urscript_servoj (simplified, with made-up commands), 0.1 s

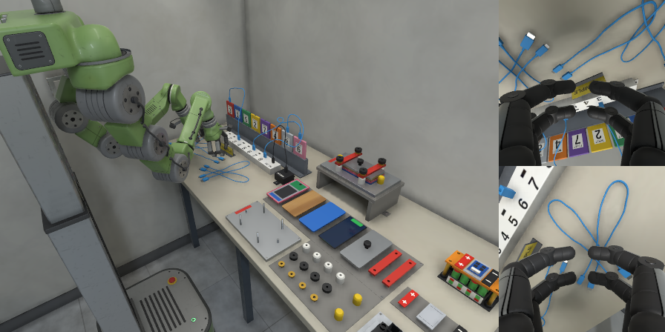R joints -39 25 -4 98 118 138 -60, 489 87 901, 25 0 -97, -71 -68 -18, 14, tips 19 -15 131, 18 15 131, -18 15 131, -18 -15 131. L joints 7 -34 56 97 144 116 24, 469 231 927, 41 0 -91, 34 93 15, 15, tips 18 16 130, 18 -15 131, -18 -15 130, -18 15 131. Torso joints 739. Base. Camera -25 -951 1557, 45 71 -54, 83 -56 -5
right: servoj([-0.6883, 0.4300, -0.0613, 1.7124, 2.0560, 2.4103, -1.0408])
right: rq_move(227)
right: set_thumb([0.019, -0.015, 0.131])
right: set_index([0.018, 0.015, 0.131])
right: set_middle([-0.018, 0.015, 0.131])
right: set_ring([-0.018, -0.015, 0.131])
left: servoj([0.1167, -0.5934, 0.9687, 1.6957, 2.5174, 2.0231, 0.4140])
left: rq_move(225)
left: set_thumb([0.018, 0.016, 0.130])
left: set_index([0.018, -0.015, 0.131])
left: set_middle([-0.018, -0.015, 0.130])
left: set_ring([-0.018, 0.015, 0.131])
set_torso([0.739])
set_base([0.000, 0.000, 0.0000])

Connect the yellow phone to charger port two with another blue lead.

right: servoj([-0.7074, 0.5679, -0.1188, 1.4921, 2.1646, 2.4307, -0.8087])
right: set_thumb([0.019, -0.014, 0.131])
right: set_index([0.018, 0.015, 0.130])
right: set_ring([-0.018, -0.016, 0.131])
left: servoj([0.1860, -0.5215, 0.9991, 1.6021, 2.4133, 2.2133, 0.6469])
left: rq_move(224)
left: set_index([0.018, -0.016, 0.131])
left: set_ring([-0.018, 0.016, 0.131])
set_base([0.000, 0.000, -0.0001])
